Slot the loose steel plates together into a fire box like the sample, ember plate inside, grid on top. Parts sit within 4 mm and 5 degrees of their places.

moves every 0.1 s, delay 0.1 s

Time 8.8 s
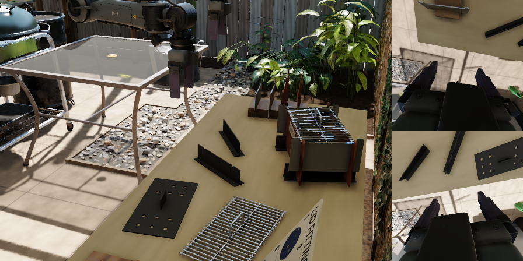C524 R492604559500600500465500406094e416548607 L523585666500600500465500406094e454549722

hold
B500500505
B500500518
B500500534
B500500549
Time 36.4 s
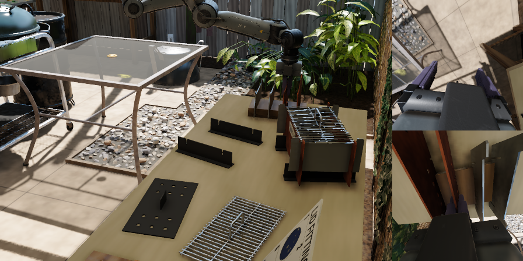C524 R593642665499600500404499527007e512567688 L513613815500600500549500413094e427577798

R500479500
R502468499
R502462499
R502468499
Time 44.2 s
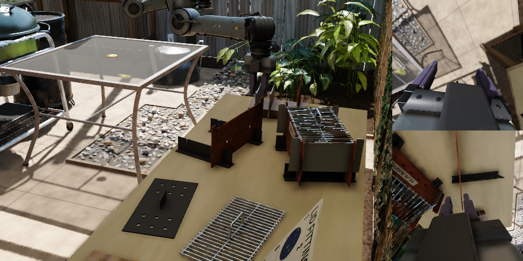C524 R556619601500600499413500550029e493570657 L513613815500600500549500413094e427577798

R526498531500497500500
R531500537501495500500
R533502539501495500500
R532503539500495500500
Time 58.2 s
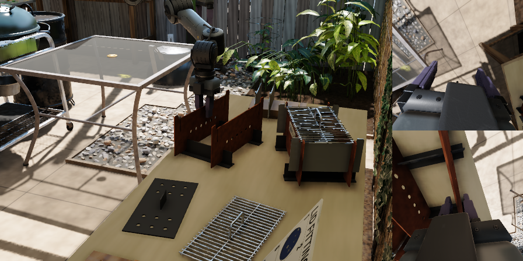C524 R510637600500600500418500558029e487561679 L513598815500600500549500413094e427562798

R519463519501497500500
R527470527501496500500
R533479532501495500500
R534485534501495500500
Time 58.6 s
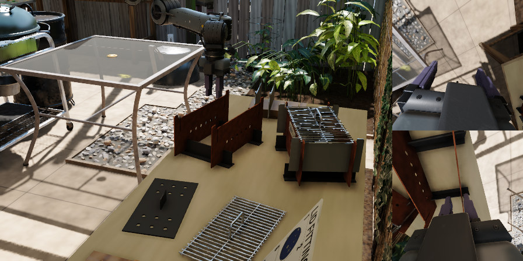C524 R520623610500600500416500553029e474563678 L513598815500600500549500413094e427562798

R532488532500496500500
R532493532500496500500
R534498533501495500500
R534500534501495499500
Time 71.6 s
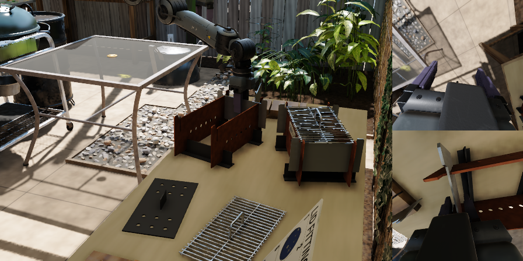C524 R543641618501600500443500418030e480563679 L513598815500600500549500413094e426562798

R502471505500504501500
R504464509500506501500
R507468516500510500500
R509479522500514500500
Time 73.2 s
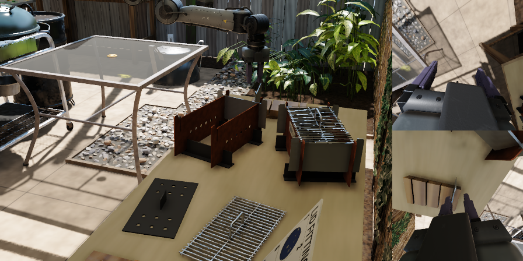C524 R559626655500600499401500489030e477563685 L513598815500600500549500413094e426562798

R512511527501517500500
R512514527500517500500
R509512523500514500500
R506509516500509500500
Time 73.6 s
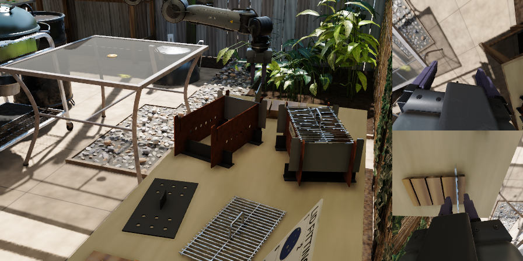C524 R564631667500600500401500516030e483562691 L513598815500600500549500413094e426562798

R504505508500506500500
R502502503
hold
hold
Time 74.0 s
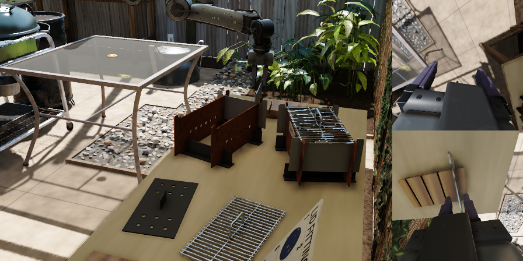C524 R566634672500600500404500526030e486562695 L513598815500600500549500413094e426562798

hold
hold
R499511500
R498521501
R499525502
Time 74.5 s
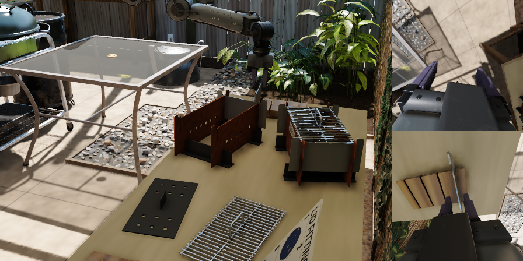C524 R566637672500600500404500526030e487561696 L513598815500600500549500413094e426562798

R500525500
R500523500
R500518501
R500509500
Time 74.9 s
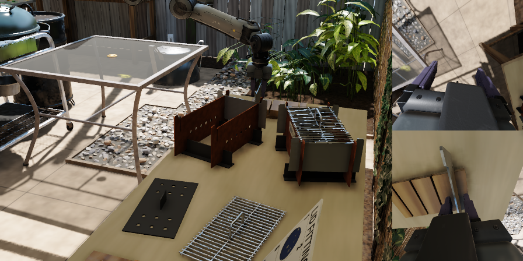C524 R566648672500600500403500526030e490560700 L513598815500600500549500413094e426562798

R500502500
hold
R500500500500500500470
hold
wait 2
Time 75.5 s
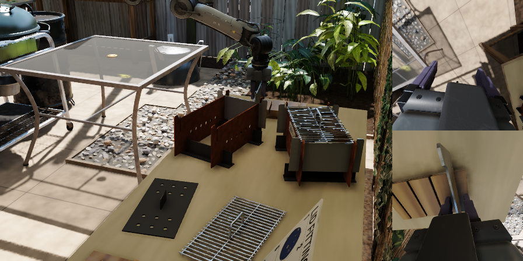C524 R566649673500600500403500526030e491560701 L513598815500600500549500413094e426562798

hold
hold
hold
hold
R500491499
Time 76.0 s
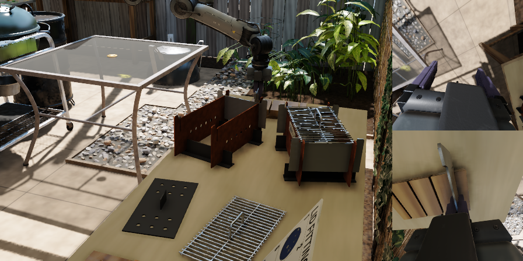C524 R566649673500600500404500526007e491560701 L513598815500600500549500413094e427562798

R500481499
R501472499
R501468500
R500473500
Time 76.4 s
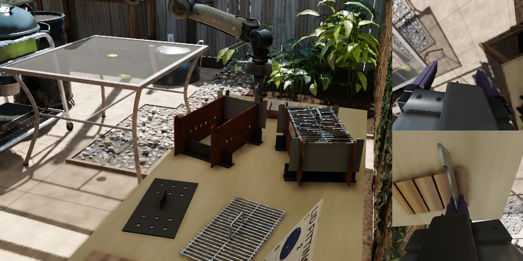C524 R566642672500600500404500526007e488560699 L513598815500600500549500413094e427562798

R500482500
R501491500
hold
hold
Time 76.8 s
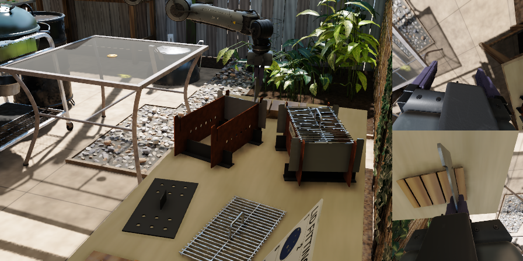C524 R566634672500600500403500526007e486562695 L513598815500600500549500413094e427562798

hold
Re497501498
Re494502495
Re492503493
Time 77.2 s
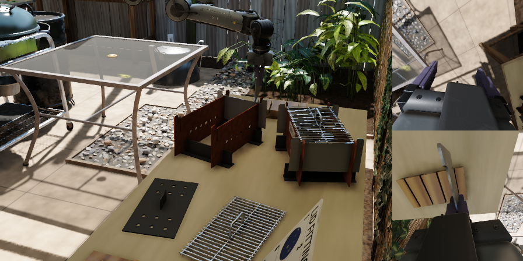C524 R566634673500600500403500526007e486562695 L513598815500600500549500413094e427562798

Re491502493
Re491502493
R497493494500498499500
R492487485500496499500
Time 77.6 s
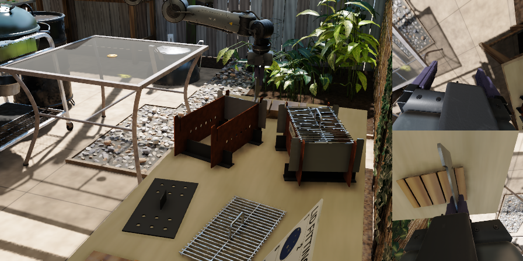C524 R565634672500600500403500526007e482562692 L513598815500600500549500413094e427562798

R487480475500493500500
R483474467500490500500
R480471462500488500500
R479471462500488501500
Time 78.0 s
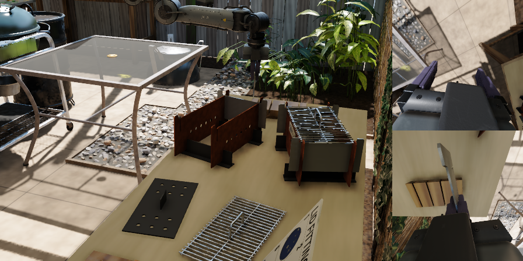C524 R559624660501600500401501513007e475564686 L513598815500600500549500413094e427562798

R479472462500488501500
R479474461500488500500
R478479460500488500500
R477483458500487500500
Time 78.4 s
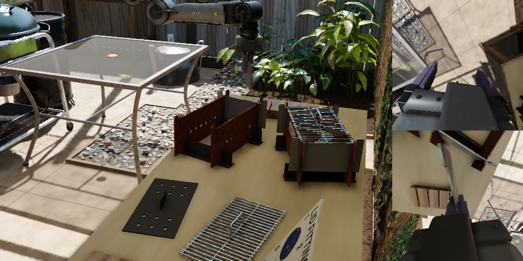C524 R549613643500600501400501494007e469564681 L513598815500600500549500413094e427562798

R478487459500487500500
R479491463499488500500
R479495462499488500500
R477498459500488500500
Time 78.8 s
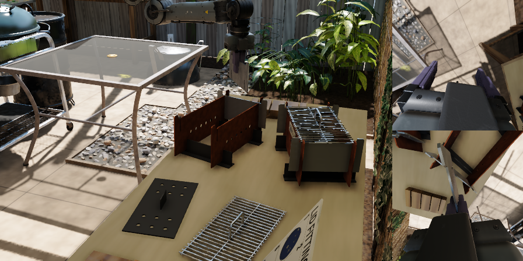C524 R539608625501600500404501474007e468564680 L513598815500600500549500413094e427562798

R477499456500487500500
R476499455500486500500
R475500455499486500500
R475502455499486500500
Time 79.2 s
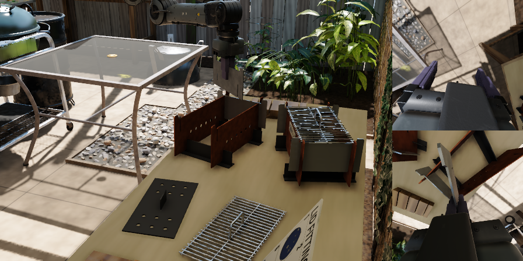C524 R528608606501600501411501454007e473563677 L513598815500600500549500413094e427562798

R475503455500486501500
R476502455500486500500
R476502454499486500500
R475502455499486500500
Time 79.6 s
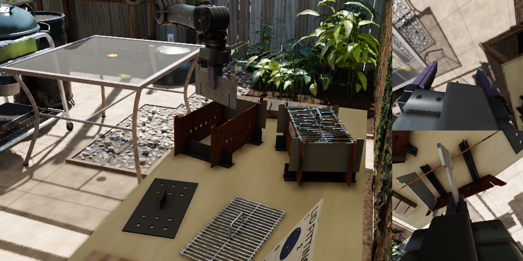C524 R516610586500600501424501435007e477561668 L513598815500600500549500413094e427562798

R476502456499486500500
R477501458499487500500
R482501466499490500500
R488500476499493500500
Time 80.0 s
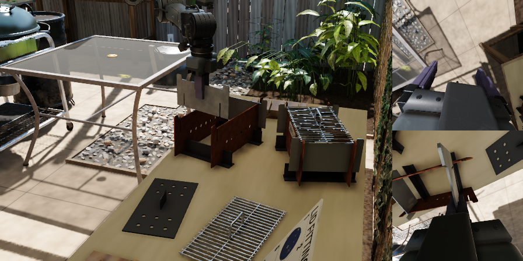C524 R506612567500600501439501421007e479557655 L513598815500600500549500413094e427562798

R494499488
R498499495500499501500
R499499498
R500498499
